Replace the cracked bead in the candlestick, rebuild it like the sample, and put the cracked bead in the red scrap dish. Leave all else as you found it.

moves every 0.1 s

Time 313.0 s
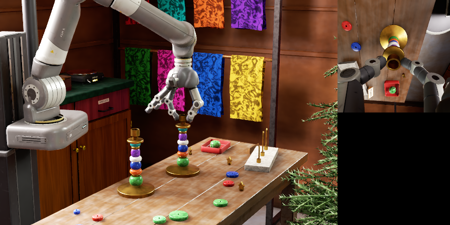C514 R513618722500600500412500548027t500473676i530624657m500524678r470624657e424506711

Rt500504500m500495500
Rt500499500
Rt500502500m500496499
Rt500508498i500495504m500489496r500496504
R500500500t500514495i500493506m500481492r500493506
R500500500500509500500t500514495i500492506m500479492r500493506
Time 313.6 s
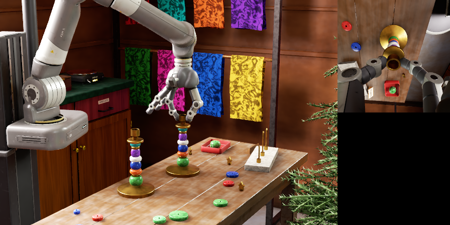C514 R513618722500600500413500549022t500475675i530619662m500521677r470620661e424506711

R500499500500524500500t500515495i500492506m500479492r500492506
R500499500500537500500t500514495i500492506r500492506
R500499500500545500500i500492505r500492506
R500499501500549500500i500492505m500479492r500492505
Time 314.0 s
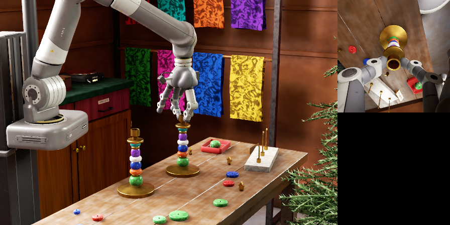C514 R513618722500600500456500590022t500476675i530609669m500521678r470611668e424506713

R500499501500550500500i500492505r500492505
R500499500500550500500i500492505r500492505
R500500500500550500500i500492504r500492505
R500499500500548500500i500493504r500494503
